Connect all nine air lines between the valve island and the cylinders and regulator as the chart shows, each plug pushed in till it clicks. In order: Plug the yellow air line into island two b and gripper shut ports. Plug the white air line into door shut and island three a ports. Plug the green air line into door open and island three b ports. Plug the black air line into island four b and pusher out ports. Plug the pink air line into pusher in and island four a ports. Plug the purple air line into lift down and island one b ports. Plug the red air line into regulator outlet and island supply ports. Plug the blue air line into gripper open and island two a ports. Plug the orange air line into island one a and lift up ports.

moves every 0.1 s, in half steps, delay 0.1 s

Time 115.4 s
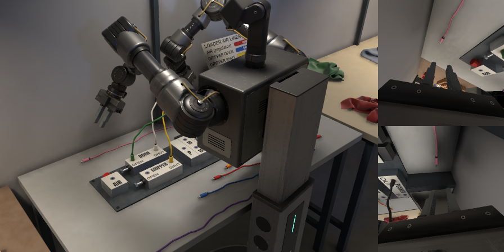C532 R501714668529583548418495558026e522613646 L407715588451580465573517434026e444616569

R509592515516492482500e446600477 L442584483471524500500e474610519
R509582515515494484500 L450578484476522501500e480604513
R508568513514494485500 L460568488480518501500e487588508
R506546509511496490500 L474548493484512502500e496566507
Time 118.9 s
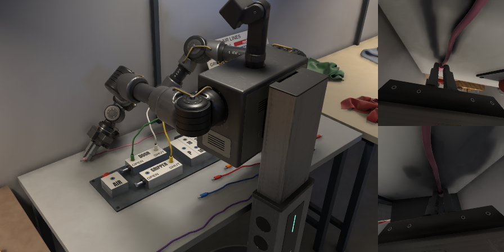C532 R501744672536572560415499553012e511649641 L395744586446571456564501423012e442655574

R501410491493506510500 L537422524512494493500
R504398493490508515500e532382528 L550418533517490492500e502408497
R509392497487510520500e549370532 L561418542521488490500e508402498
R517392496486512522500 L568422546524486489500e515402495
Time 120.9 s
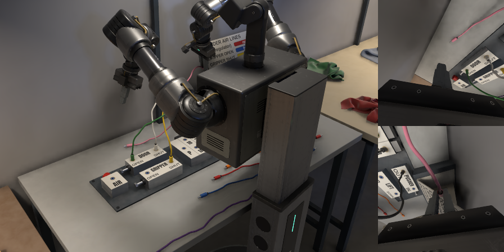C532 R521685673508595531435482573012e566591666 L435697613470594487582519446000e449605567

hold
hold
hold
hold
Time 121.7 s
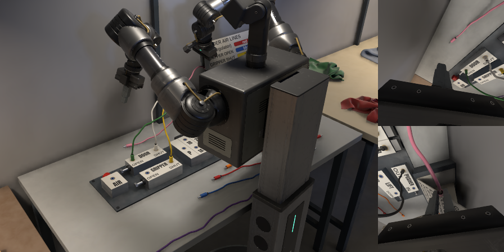C532 R519685673508595531434482573012e566591666 L433698613470595487582519447000e449605567

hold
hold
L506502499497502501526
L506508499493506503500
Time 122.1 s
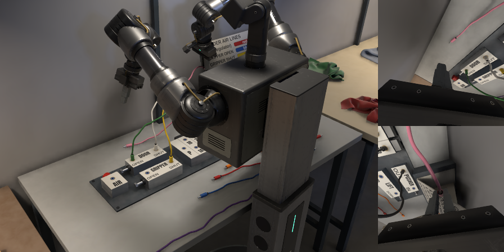C532 R519685673508595531434482573012e566591666 L434698613470594486582518446000e449605567

L507520497490514505500
L510534495485520509500
L513554494481524511500
L515568495477526514500
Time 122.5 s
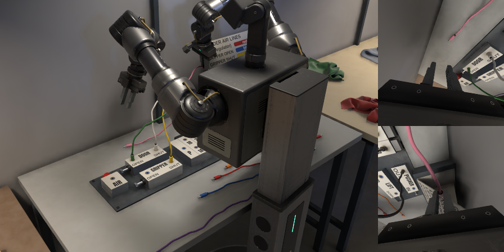C532 R519685673508595531434482573012e566591666 L436704612463591481574517435026e453610573

L510574495475528512500
L508576495475530512500
L504576498475530512500
L501576498477528514500
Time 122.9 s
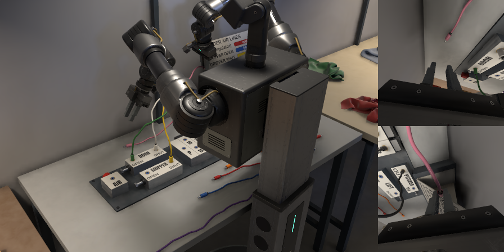C532 R519685673508595531434482573012e566591666 L437720612451584475558509419026e462622584

L500570500480526513500
L498560499482522510500e524570525
L498542499486516507500e512558515
L497528498492510505500e511534509
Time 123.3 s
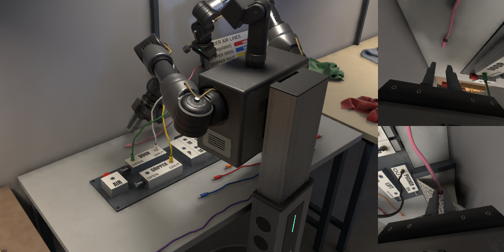C532 R519685673508595531434482573012e566591666 L437732611442576472544501410026e468636589

L498514499496506502500e508514505
hold
hold
hold
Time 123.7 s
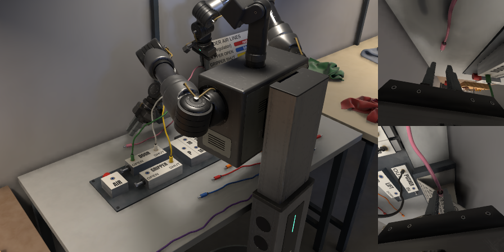C532 R519685673508595531434482573012e566591666 L437734611440575472542500409026e469638590

hold
L497508501502500501495
L497516501
L496530499500500500500
L496540499e493540500
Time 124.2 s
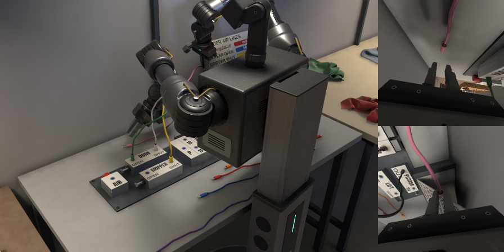C532 R519685673508595531434482573012e566591666 L436737611440575473542501409021e469641590

L494550498e488554500
Re498500499 L494552498500498500500e494556498
L496544499e500548500
L500536500e499540497
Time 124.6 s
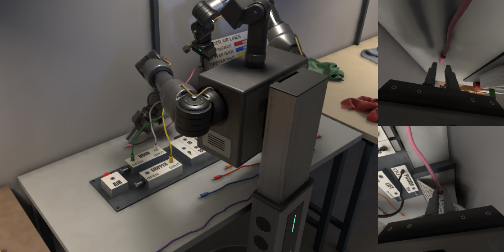C532 R519685673508595531434482573012e566591666 L435747611440575472543500410021e468651590

L500524500e496528495
L500514500e494518494
L500508500
hold
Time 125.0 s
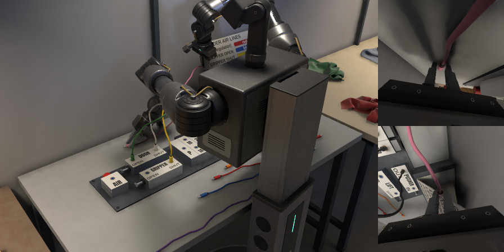C532 R519685673508595531434482573012e566591666 L435750611440575472543500410021e467656590

hold
L500502500501500498479
hold
hold
hold
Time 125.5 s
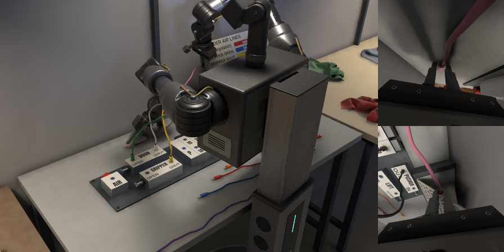C532 R519685673508595531434482573012e566591666 L435750611441576472543500410013e467655590

hold
hold
L501492503
L502478504
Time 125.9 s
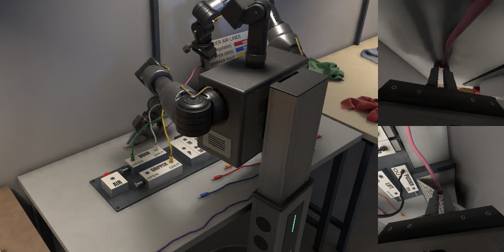C532 R519685673508595531434482573012e566591666 L435750611441576472543500410012e467655590

R499494497499500502500 L508456505503500499500
R501486496498502503500 L518438509507496497500
R505474492495504508500 L528422516512492493500
R510466492492506512500 L535414523517488489500e494408491
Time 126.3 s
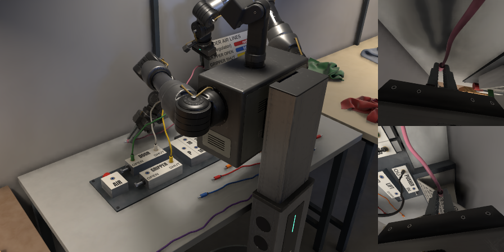C532 R519683672506595529436481574012e568590666 L439739614443578474545504411012e465645589

R519460493490508515500 L544412528520484487500e496406488
R528458497489508517500 L549412534524482485500e495410482
R538468501489508517500 L553414537528482482500e497410479
R544478505488510518500 L551412538528482482500e496412473
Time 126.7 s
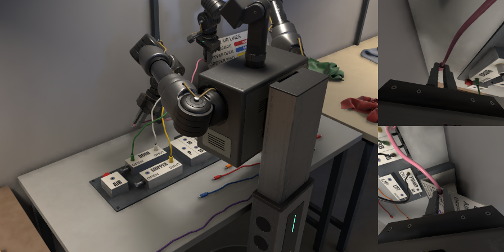C532 R523676671498597523441480578012e584588668 L446723619452586481554512417012e464626586

R551490509488510518500 L553412537528480482500e495422471
R553500513488510518500 L551414538528480482500e501424469
R554508516489510517500 L550414540528482482500e504428469
R553512518489510517500 L552410541528482482500
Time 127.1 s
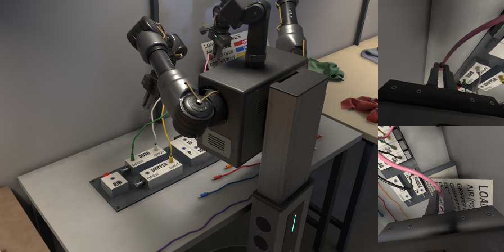C532 R535674674485598515450480585012e605594673 L458703628465594495568521430012e464610580

R553516518489510517500 L550410540528480482500
R553518518488510518500 L550410540528480482500
R552520519488510518500 L549410542530482484500
R550522518489510517500 L548412541528482482500
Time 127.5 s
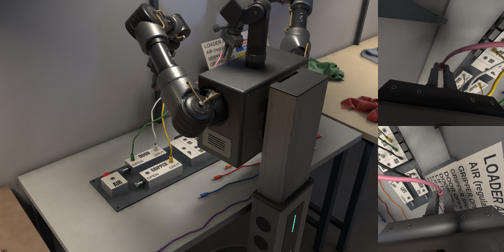C532 R545678678474596508459482589012e625608676 L469685637476597511579526445012e464600574

R542520516490508515500 L542422534524484485500
R533516512492506512500 L534434529520486487500
R523512508495504508500 L525452521515492491500
R516508505497504505500 L515468514510494495500
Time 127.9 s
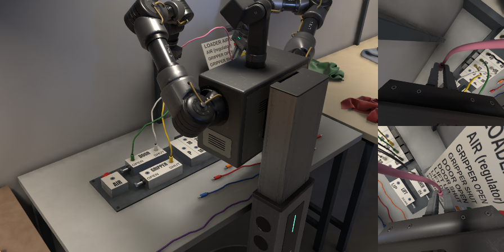C532 R552681681466594504464483592012e638620675 L476672643483596522586526456012e464595570

L506486506
hold
L500500500
hold
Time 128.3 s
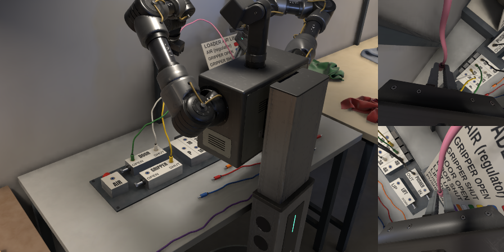C532 R554682681464593503466484593012e639622675 L477669644484595525587526458012e465594570

R500500500
hold
B495500502
B486500506
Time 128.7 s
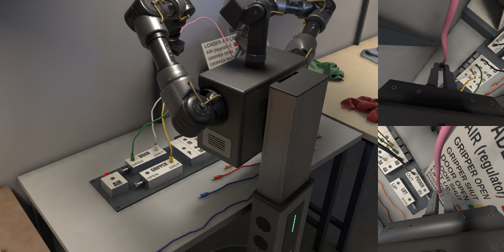C532 R554682681464593503466484593012e640622674 L477669644484595525587526458012e465594569

B474500510
B463500514
B454499518
B446499522
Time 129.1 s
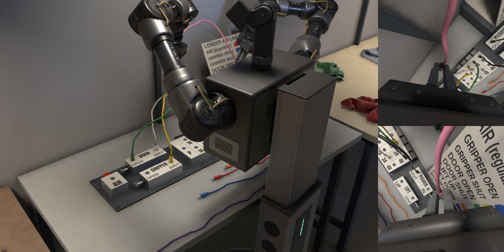C532 R558682673464593502463484591012e644622668 L482670633483596524588526461012e474594556

R499498497 L499498497 B440499523
B435499524
B432498527
B430498528
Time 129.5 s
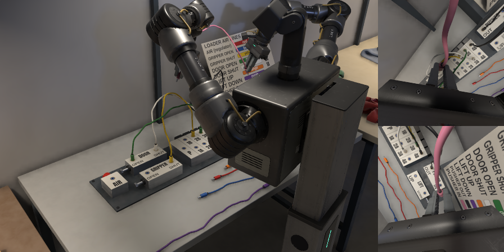C532 R567682655464593500457484589012e654621656 L494669610481595523591526467012e493594532

B431498527
B435499524
B440499522
B448499520
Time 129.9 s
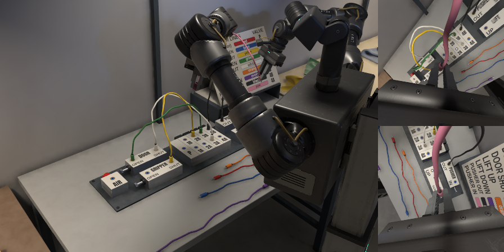C532 R580682635464593497450483585012e666621644 L511669585479595522593526474012e514594508

B456499518
B466499514
B476500509
R498502503 B488500504
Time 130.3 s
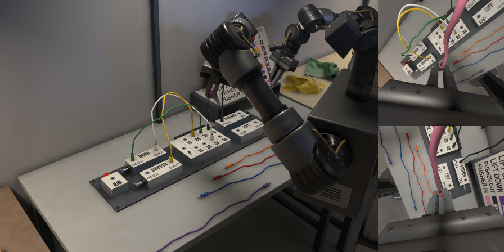C532 R588682623464593495446483582012e672621638 L522669569478595521594526479012e526594495

hold
hold
L496502502
R499498497
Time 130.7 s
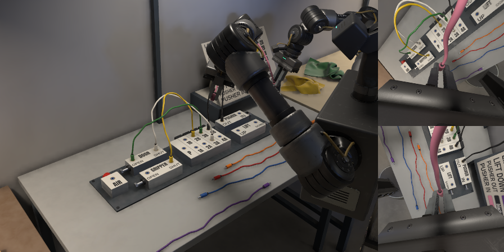C532 R588682624465593495446484582012e673622637 L522669570478595520594526479012e527594495

hold
hold
hold
hold
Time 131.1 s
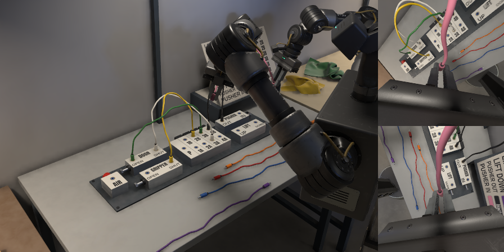C532 R588682623464593495445484582012e673622637 L522669569478595521594526479012e527594495

hold
hold
hold
R497500508499502502500 L507506507503498499500
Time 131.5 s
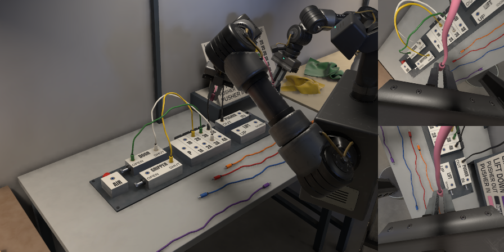C532 R588682624465593495445484582012e673622637 L522669569478595520594526479012e527594495

R494504520495502504500 L512516518508496498500
R489514536493504507500 L523534531515492495500
R484526550491506511500 L531550544522488493500
R481542562489510514500 L538568556527484491500
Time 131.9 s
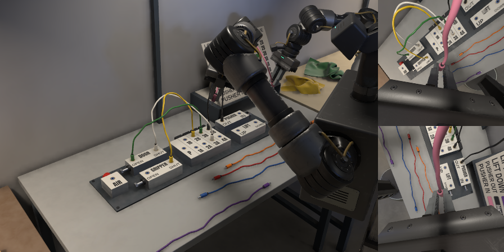C532 R586684628461592492448485584012e674626638 L525674574479594526596525485012e525599497

R479554570486510515500e513560509 L539582561533482490500
R476564573485512516500e509560508 L541592562534482489500
R476570573485512516500 L537594560535480490500
R476572570486512517500 L534594558535480490500
